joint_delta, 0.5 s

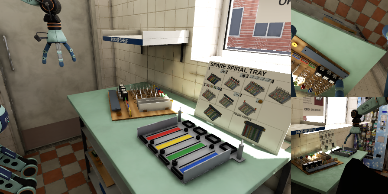R joints 19 -1 109 3 64 -110, 366 -122 301, 0 0 -100, 0 100 0, 142, tips 0 -82 147, 71 41 147, -71 41 147. Torso joints 260. Base. Camera 326 -1134 451, 43 83 -35, 89 -46 0

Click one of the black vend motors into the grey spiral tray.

R500500500500500500403t500586500i455478510m543474510
